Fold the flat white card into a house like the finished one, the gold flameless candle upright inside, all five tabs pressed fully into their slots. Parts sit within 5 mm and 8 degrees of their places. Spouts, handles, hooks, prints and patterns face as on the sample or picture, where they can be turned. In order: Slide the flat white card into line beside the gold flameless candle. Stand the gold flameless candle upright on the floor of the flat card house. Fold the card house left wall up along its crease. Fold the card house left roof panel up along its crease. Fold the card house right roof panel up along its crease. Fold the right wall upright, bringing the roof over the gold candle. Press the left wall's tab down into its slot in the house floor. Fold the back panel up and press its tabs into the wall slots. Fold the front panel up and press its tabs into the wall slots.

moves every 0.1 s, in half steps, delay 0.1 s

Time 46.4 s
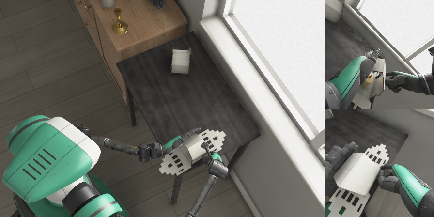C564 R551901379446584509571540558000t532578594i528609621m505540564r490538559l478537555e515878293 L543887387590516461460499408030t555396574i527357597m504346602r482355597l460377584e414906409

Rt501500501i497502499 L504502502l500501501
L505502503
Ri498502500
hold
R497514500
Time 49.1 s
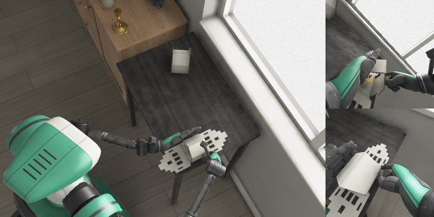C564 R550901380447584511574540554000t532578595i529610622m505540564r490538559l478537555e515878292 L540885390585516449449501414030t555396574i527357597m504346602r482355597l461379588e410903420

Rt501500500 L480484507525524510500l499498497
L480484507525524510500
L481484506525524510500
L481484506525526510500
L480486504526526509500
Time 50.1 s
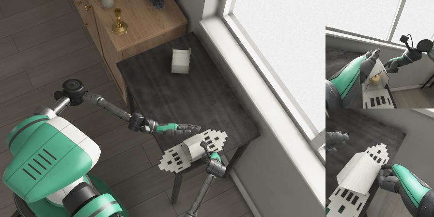C564 R550901380447584511574540554000t532578595i529611621m505540564r490538559l478537555e514878292 L527879391551558436415521451030t555396574i527357597m504346602r482355597l460380588e408869451

L481494493525526510500
L481498493525524510500
Ri494498500 L481500493525524510500
L482500492525524510500
Rt502501500 L482502489526524509500
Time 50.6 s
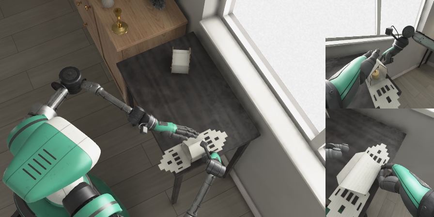C564 R550901380447584511574540554000t532578594i529611620m505540564r490538559l478537555e514878292 L520879389531576443405521477030t555396574i527357597m504346602r482355597l460379588e409852454

Ri494497501 L480504486528524510500
Ri494499501 L480504486526524512500
L481502485525524510500e515464492
Rt501500500i494498501 L485504489519518507500l500498497
Ri494497501 L495502497508508503500
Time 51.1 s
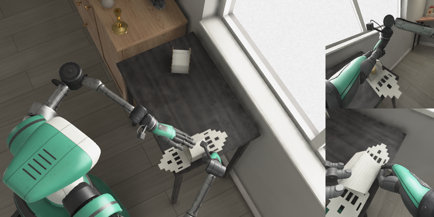C564 R550901380447584511574540554000t533578594i529611621m505540564r490538559l478537555e514878292 L514881386513590458401516502030t555396574i527357597m504346602r482355597l460379588e413842453

hold
Rt500500499i494496502
Rt500500499
L500508500
Rt500500501 L496520501500502500500
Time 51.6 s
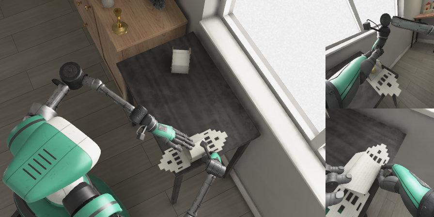C564 R550901380447584511574539554000t533578594i528610621m505540564r490538559l478537555e515878292 L514881386513590458401515502030t555396574i527357597m504346602r482355597l461380588e413843453

Rt500500501 L494526502
L493526501
L493522498
L495520497m500501501
L497516497m499503503
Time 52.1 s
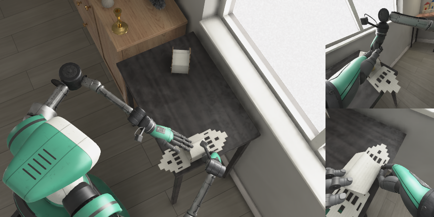C564 R550901380447584511574539554000t533579594i528610621m505540564r490538559l478537555e515878292 L512886386514590458402517503031t555396574i527357597m505344598r483352593l461380588e411845454

Lm499504505
Ri495496501 Lm498504505
Rt500499501 Lr499505506
Lm498505506r499506507
L499512498m498506507
L496514498m497506508r499506508
Ri496496502 L496516498m497507508r499506508
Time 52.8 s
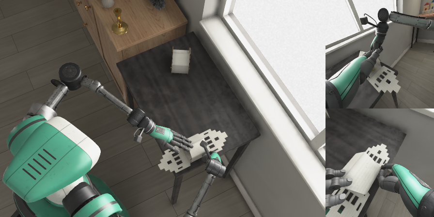C564 R550901380447584511574539554000t533578594i528610621m505540564r490538559l478537555e515878292 L512887386515590458402518503031t555396574i527357597m506343598r482352593l461379588e411846454

L494516500r499508509
Lm496509510r499507508
L497516500r499507508
Ri496499501 Lm496509509r499509510
Ri496499500 Lm495509510
Lm495510510r500510510
Ri497499500 L499518498r500510511
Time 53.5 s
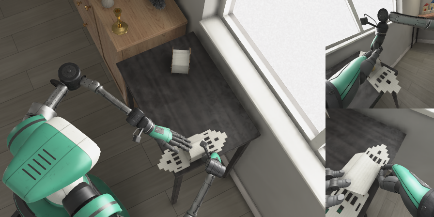C564 R550901380447584511574539554000t533578595i528608622m505540564r490538559l478537555e515878292 L512887386516590459402519504030t555396574i527357597m506345600r482353595l461379588e410846454

Ri497500500 L497520500m494510510r500511511
Rt500500499 L496522498m494509510
Ri497501500 L496524498m494510510r500511511
Lm494510510l500501501
Lm493510511r500512512l500498497
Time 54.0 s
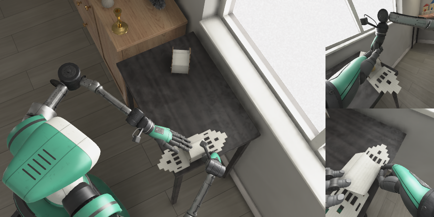C564 R550900380447584511574540554000t533578594i528608622m505540564r490538559l478537555e515878292 L512887386517590459402520504030t555396574i527357597m506346601r482354595l461379588e410847455

Ri497502499
Lm493511511
L497524500m493509510r501512513
L496524501r501512512
Ri498502499 L494522502m492510510r501513512l499498497
Ri498502499 L495522504m492512511r501512512
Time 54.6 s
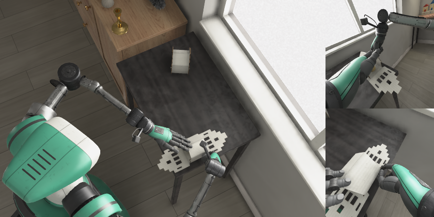C564 R550901380447584511574540554000t533578594i528609622m505540564r490538559l478537555e514878292 L512887386518589459402521504031t555396574i527357597m506344600r482355597l461379588e409847455

Ri498503499 L495522504m492512511r502512512
Ri497502500 Lm491511510
Lm491512511
Ri497503499
hold
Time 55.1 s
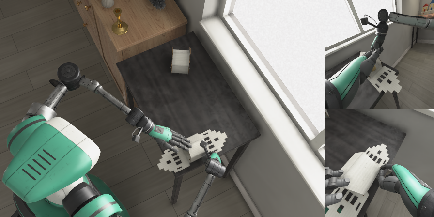C564 R550901380447584511574540554000t533578594i529609622m505540564r490538559l478537555e515878292 L512887387517590459402521504030t555396574i527357597m506347602r481355598l461380588e409847455

Lm490512511
Ri497504499 L497522503r503512511
L495522504
hold
Lm489512511
Lr504511511
Ri497505498 L497518500
L499516498496500514500
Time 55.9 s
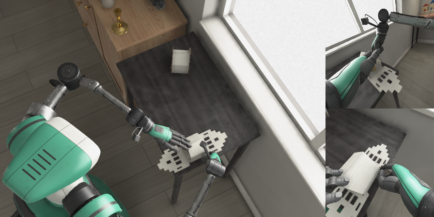C564 R550900380447584511574540554000t533578594i529609622m505540564r490538559l478537555e515878292 L511887387517590459402520504029t555396574i527357597m506347602r481356598l461380588e409847455

L499514498m489511510
Ri498505498 L499514496m489510510r505510510
L499514496m489510509r505510509
L499512496498502510500r506509508e507494496
Ri498506498 L502512496m490508506
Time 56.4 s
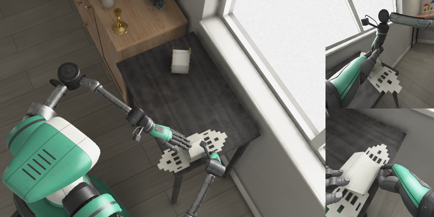C564 R549900380447584511574540554000t533578594i528609622m505540564r490538559l478537555e515878292 L512886387516590459402519504028t555396574i527357597m503349605r480358600l461379588e410845455

L500512494m491509507
Ri498506497 L500510494m491507506r508508507
Ri498506497 Lm491506505r508507507
Lm492505504r509507506
Lm492505504r509506506
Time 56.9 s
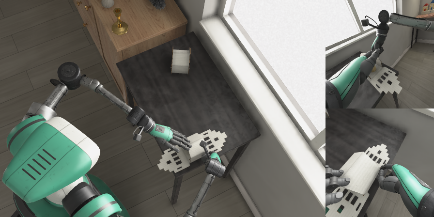C564 R549901380447584510574540554000t533578594i528609621m505540564r490538559l478537555e514878292 L512885387515590459402519504028t555396574i527357597m503350606r480359601l461379588e410845454

Ri499506498 Lm492504504r510505505
Lm492503503
L499514496502504506500m493504503r511504504
Ri499507497 L502514499510506505500m493503502r511503503
L503514500515506502500m493503502r511502503l500501501
L503514500516506500500r510502502l500498497
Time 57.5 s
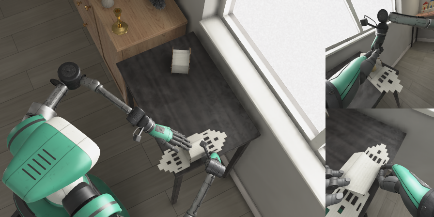C564 R549901380447584510574540554000t533578594i529610621m505540564r490538559l478537555e514878292 L512886387515592463402519507029t555396574i527357597m504349604r482358601l461379588e411844454

Ri498506498 L501514502516506500500m492502502
L503512503516506500500m493503502
Ri497505498 L504512502516504500500m493503502r509500499
Ri497504498 L503510500517504498500m493502501
L504510502517506498500r509498497
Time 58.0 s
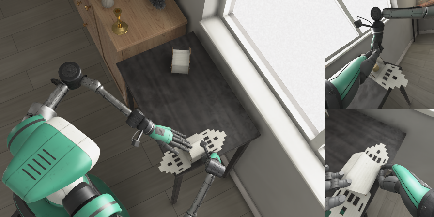C564 R549901380447584510574540554000t533578594i529611621m505540564r490538559l478537555e514878292 L513887389519595477403522513029t555396574i527357597m504348603r483360603l461379588e412842453

Ri497504499 L504508502517506498500m493502502r508498496
Ri497503499 L504508505517506498500r506497495l499498497e510482494
L504506505517506498500m495502502r505497495
Ri497502499 L508502506523506496500r504497494
Ri497501500 L511498509529506493500r504496493
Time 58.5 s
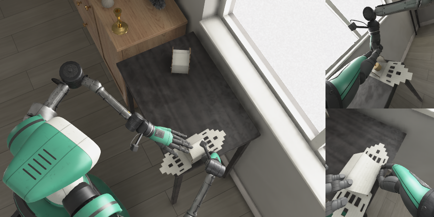C564 R550901380447584511574540554000t533578594i529612620m505540564r490538559l478537555e515878292 L513888390522597493405524521029t555396574i527357597m502347602r486360603l461380588e414838452

L509492511530506492500m498501501r503496493
L508484512527506492500r500496494
Ri496501500 L505482506510502496500m502499499r498497497
L500486497488498505500m503499499r497497498
L499490493474494510500r497500502
